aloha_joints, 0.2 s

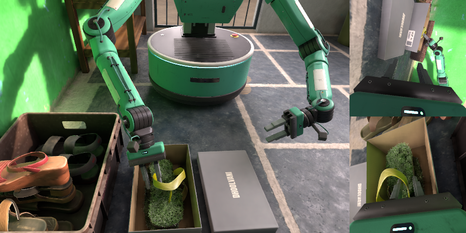R joints 63 28 -91 57 67 -30 -144, 800 -217 102, 53 23 -81, 10 -97 -21, 26. L joints 28 39 -42 74 -60 56 -2, 622 198 151, 20 -91 -37, 6 -37 93, 52. Torso joints 37. Camera 1238 -175 709, -79 3 -61, 2 100 2
[0.493, 0.677, -0.731, 1.284, -1.048, 0.977, -0.030, 0.47, 1.094, 0.497, -1.582, 0.991, 1.174, -0.531, -2.518, 0.24, 0.037]

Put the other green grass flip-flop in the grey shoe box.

[0.493, 0.678, -0.731, 1.284, -1.049, 0.977, -0.030, 0.47, 1.095, 0.497, -1.582, 0.991, 1.174, -0.531, -2.518, 0.24, 0.037]
